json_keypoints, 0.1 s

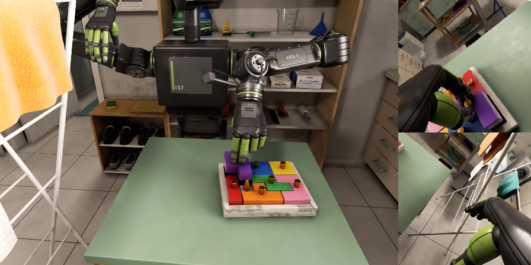R 269 -225 282, 0 0 -100, 100 1 0, 96, tips 15 -12 123, 21 106 124, 4 106 125, -13 107 122, -28 104 102. L 523 174 90, -1 -3 -100, -100 1 1, 6, tips 15 -31 124, 24 -54 126, 7 -51 125, -10 -42 57, -22 -41 52. Base. Camera 1072 142 446, -88 -10 -47, -11 99 -2
{"right": {"points": [268.5, -225.5, 401.7, 210.6, -225.8, 281.6, 326.6, -224.6, 281.7], "thumb": [14.9, -12.0, 123.1], "index": [21.1, 105.7, 124.2], "middle": [3.9, 106.3, 125.3], "ring": [-12.5, 106.7, 121.6], "little": [-28.2, 104.4, 102.2]}, "left": {"points": [524.0, 177.6, 209.8, 510.2, 174.5, 89.9, 536.5, 174.2, 89.8], "thumb": [15.0, -31.4, 124.3], "index": [24.3, -54.0, 125.8], "middle": [6.6, -51.4, 124.7], "ring": [-9.7, -42.2, 57.4], "little": [-22.0, -41.4, 52.1]}, "base": [0.0, 0.0, 0.000]}

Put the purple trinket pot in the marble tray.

{"right": {"points": [268.4, -225.6, 401.7, 210.5, -225.7, 281.7, 326.5, -224.6, 281.7]}, "left": {"points": [523.6, 176.5, 210.1, 513.3, 174.5, 90.1, 533.3, 174.2, 90.1], "thumb": [16.6, -39.4, 122.2], "index": [22.8, -48.4, 123.8], "middle": [6.4, -49.0, 123.6], "ring": [-9.7, -42.3, 57.1], "little": [-21.8, -41.4, 52.1]}, "base": [0.0, -0.1, 0.000]}
